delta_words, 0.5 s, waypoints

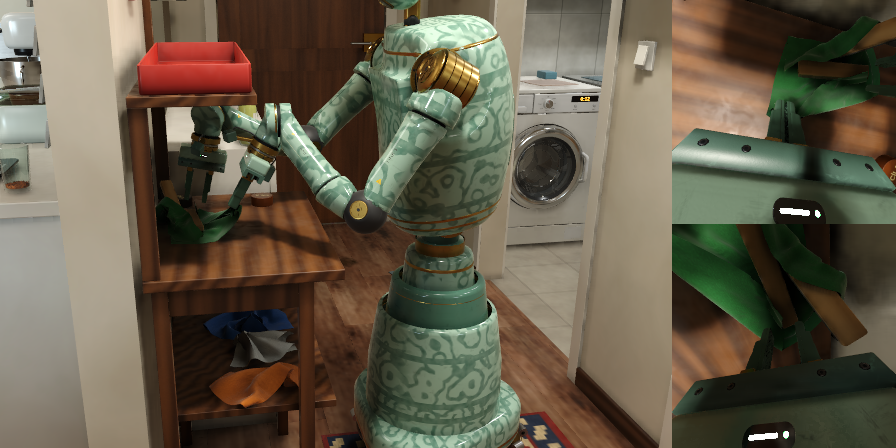R -341 478 1660, -21 98 -5, -96 -22 -18, 31. L -228 455 1531, -49 87 -9, -18 0 98, 2. Base. Camera 1324, 0 31 95, 100 0 0

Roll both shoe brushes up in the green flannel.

R right 5 down 6 near 19 tipleft 1 L right 0 tipleft 1 close 2 B500500500
